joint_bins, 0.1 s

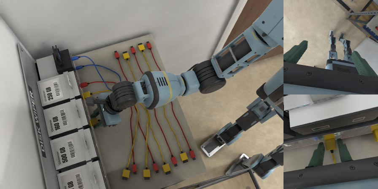R joints 31 9 22 81 0 -70 -2, 550 -486 43, 55 -22 -81, -38 -93 0, 33. L joints 111 50 -74 129 114 -104 83, 292 199 384, 0 0 -100, 0 -100 0, 110. Torso joints 519. Camera 599 -167 1030, -23 -27 -93, -75 66 0

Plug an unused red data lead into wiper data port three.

127 128 128 129 128 127 128 76 128 128 128 128 128 128 128 255 128
